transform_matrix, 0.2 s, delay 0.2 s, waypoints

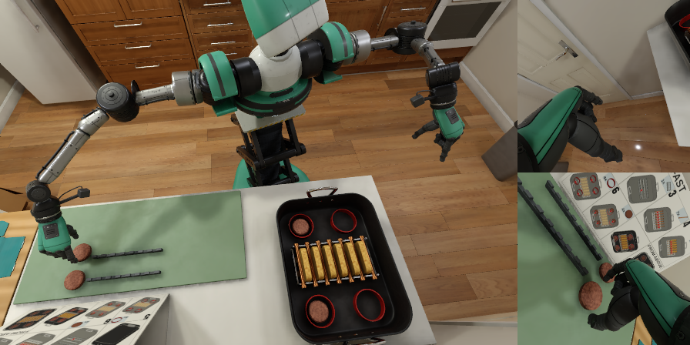R 302 -806 56, 1 -20 -98, 100 -2 2, 45, tips 15 6 124, 15 88 125, 6 43 74, -10 40 66, -21 39 59. L 468 351 200, 0 0 -100, -98 -17 0, 63, tips 15 7 124, 15 -100 126, 6 -43 74, -10 -41 66, -21 -39 59. Base. Camera 710 -313 846, -48 17 -86, 37 93 -2
right matrix: 0.022 1.000 0.013 0.302 0.980 -0.019 -0.198 -0.806 -0.198 0.017 -0.980 0.056; gripper: 0.045; thumb: 0.015 0.006 0.124; index: 0.015 0.088 0.125; middle: 0.006 0.043 0.074; ring: -0.010 0.040 0.066; little: -0.021 0.039 0.059
left matrix: 0.173 -0.985 0.002 0.468 -0.985 -0.173 -0.003 0.351 0.003 -0.001 -1.000 0.200; gripper: 0.063; thumb: 0.015 0.007 0.124; index: 0.015 -0.100 0.126; middle: 0.006 -0.043 0.074; ring: -0.010 -0.041 0.066; little: -0.021 -0.039 0.059
base: 0.000 0.000 0.000

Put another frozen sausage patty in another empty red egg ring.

right matrix: 0.018 1.000 0.014 0.307 0.980 -0.015 -0.199 -0.808 -0.198 0.017 -0.980 0.041; thumb: 0.015 0.005 0.124; ring: -0.010 0.041 0.065
left matrix: 0.168 -0.986 0.005 0.468 -0.986 -0.168 0.002 0.351 -0.001 -0.005 -1.000 0.200; thumb: 0.015 0.006 0.124; ring: -0.010 -0.041 0.065
